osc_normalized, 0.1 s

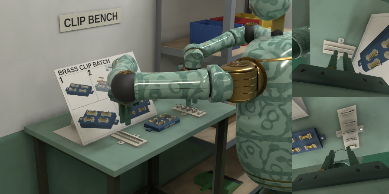R 492 -109 72, 0 -1 -100, 2 -100 1, 38. L 532 252 84, 1 0 -100, 100 1 1, 18. Base. Camera -452 1203 661, 64 -69 -33, -73 -68 0

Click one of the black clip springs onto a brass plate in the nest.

[0.042, 0.120, 0.000, 0.000, 0.000, 0.000, 0.46, 0.000, 0.000, 0.000, 0.000, 0.000, 0.000, 0.67, 0.000, 0.000, 0.000]
